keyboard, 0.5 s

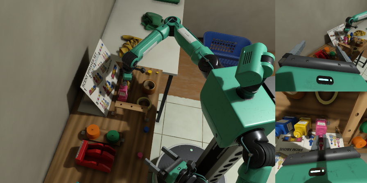R 33 1250 1022, -10 99 -1, 9 0 -100, 14. L 167 981 432, -72 13 69, 68 38 63, 110. Camera 1426, 7 79 61, 100 -9 0

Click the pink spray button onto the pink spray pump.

R> a1 r8 x14 L> a1
